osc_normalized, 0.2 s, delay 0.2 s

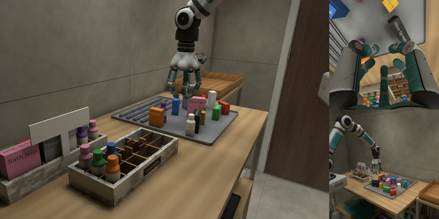R 588 -78 142, 0 1 -100, -12 99 1, 42, tips 0 -29 146, 27 -9 147, 17 23 147, -17 23 147, -28 -9 147. Base. Camera 377 707 354, 32 -89 -32, -94 -35 5

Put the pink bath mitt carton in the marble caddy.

[-0.051, -0.291, -0.011, 0.005, -0.003, 0.042, 0.47, 0.000, 0.000, 0.000, 0.000, 0.000, 0.000, 0.000, 0.000, 0.000, 0.000, 0.000, 0.000, 0.000, 0.000, 0.000, 0.000, 0.000, 0.000]
